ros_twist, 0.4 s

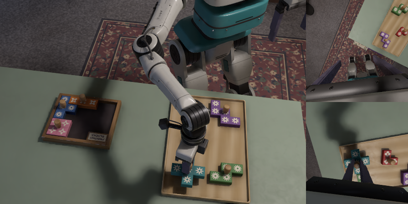R 552 -479 72, 0 0 -100, -63 78 0, 21. L 345 14 282, 0 0 -100, 0 -100 0, 128. Base. Camera 1021 -834 1098, -57 28 -77, 44 90 0

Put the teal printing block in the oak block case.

right_twist: {linear: {x: -0.125, y: -0.084, z: 0.115}, angular: {x: 0.00, y: 0.00, z: 0.00}}
right_gripper: {position: 0.000}
left_twist: {linear: {x: 0.000, y: 0.000, z: 0.000}, angular: {x: 0.00, y: 0.00, z: 0.00}}
left_gripper: {position: 0.128}
cmd_vel: {linear: {x: 0.000, y: 0.000}, angular: {z: 0.000}}
